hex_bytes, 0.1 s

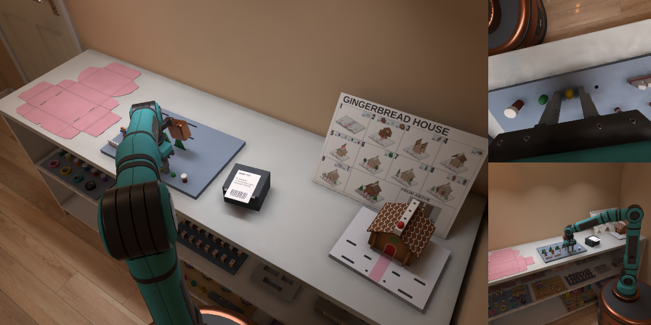R -323 930 885, 0 100 0, -84 0 54, 33. Camera 959, -3 72 69, 100 5 0

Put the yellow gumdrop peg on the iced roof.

8048047FE800800800FF4
